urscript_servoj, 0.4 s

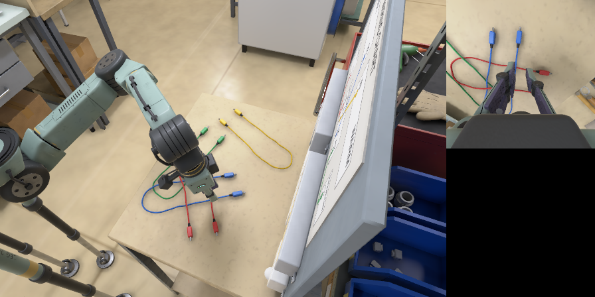R joints -28 106 73 108 -99 -99 -80, 660 -217 81, 20 -1 -98, -5 -100 0, 20. Torso joints 618. Base. Camera 589 -543 716, 19 56 -81, 92 -39 -4
servoj([-0.4890, 1.8415, 1.2690, 1.8904, -1.7281, -1.7288, -1.3889])
rq_move(212)
set_torso([0.618])
set_base([0.000, 0.000, 0.0000])

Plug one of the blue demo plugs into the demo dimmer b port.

servoj([-0.4900, 1.8415, 1.2679, 1.8920, -1.7282, -1.7284, -1.3896])
set_base([0.065, 0.051, -0.0896])
